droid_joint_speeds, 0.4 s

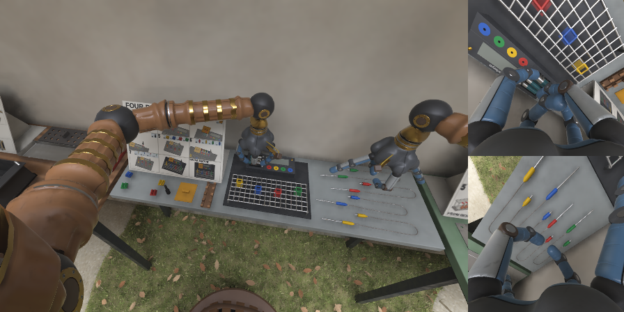R joints 70 86 -98 111 84 -84 41, 614 -408 134, 0 0 -100, 100 1 0, 15, tips 0 -18 163, 146 0 158, 0 18 163, -146 0 158. L joints 27 74 -93 98 72 -89 71, 664 20 79, 2 0 -100, -100 0 -2, 0, tips 0 -13 158, 32 0 181, 0 24 113, -32 0 180. Torso joints 384. Base. Camera 114 10 764, 63 11 -77, 17 -99 0

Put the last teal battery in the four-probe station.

[0.00, 0.00, 0.00, 0.00, 0.00, 0.00, 0.00, 0.92, 0.000, 0.000, 0.000, 0.000, 0.000, 0.000, 0.000, 0.000, 0.000, 0.000, 0.000, 0.000, -0.04, -0.05, -0.03, -0.10, -0.07, 0.05, -0.04, 1.00, 0.000, 0.000, 0.000, 0.000, 0.000, 0.000, 0.000, 0.000, 0.000, 0.000, 0.000, 0.000, 0.000, 0.000, 0.000, 0.000]
